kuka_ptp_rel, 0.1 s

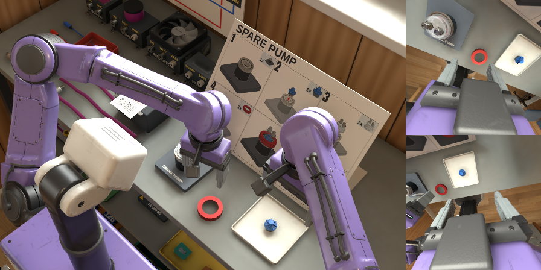R joints 151 40 66 101 1 -125 100, 395 -155 215, 0 0 -100, 0 -100 0, 94. L joints 148 26 62 110 -12 -94 112, 377 49 112, 0 -1 -100, 29 -96 1, 70. Torso joints 482. Base. Camera -89 -376 1076, 44 41 -79, 70 -72 2

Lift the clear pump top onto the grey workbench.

R: PTP_REL {A1 0.04, A2 0.03, A3 -0.01, A4 0.00, A5 0.05, A6 -0.05, A7 0.01}
L: PTP_REL {A1 0.50, A2 2.57, A3 -1.20, A4 -0.09, A5 -0.07, A6 -2.06, A7 -1.16}
